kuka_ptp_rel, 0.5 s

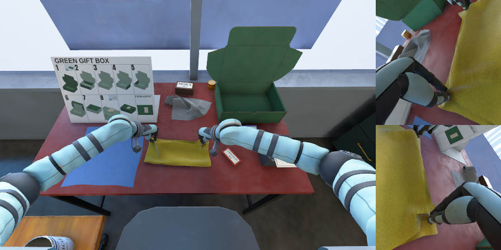R joints 41 36 -65 91 50 -51 39, 452 -68 826, -1 0 -100, 74 67 0, 0, tips 12 35 106, 14 45 106, 5 38 53. L joints 30 40 -46 90 63 -53 10, 468 150 826, 0 -1 -100, -71 70 -1, 0, tips 13 -30 105, 15 -42 105, 5 -38 52. Torso joints 344. Base. Head 0 52. Camera 87 0 1465, 58 0 -81, 0 -100 0

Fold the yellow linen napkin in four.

R: PTP_REL {A1 0.10, A2 -0.18, A3 -0.05, A4 -0.42, A5 0.07, A6 0.21, A7 -0.23}
R: SET_thumb({thumb_x -0.4, thumb_y -19.9, thumb_z 2.8})
R: SET_index({index_x -2.6, index_y 19.5, index_z 3.3})
R: SET_middle({middle_x 0.0, middle_y -1.0, middle_z 4.7})
L: PTP_REL {A1 0.01, A2 -0.05, A3 -0.02, A4 -0.15, A5 0.02, A6 0.10, A7 -0.13}
L: SET_thumb({thumb_x -0.5, thumb_y 13.8, thumb_z 1.8})
L: SET_index({index_x -2.4, index_y -18.2, index_z 3.1})
L: SET_middle({middle_x 0.0, middle_y 1.6, middle_z 5.6})
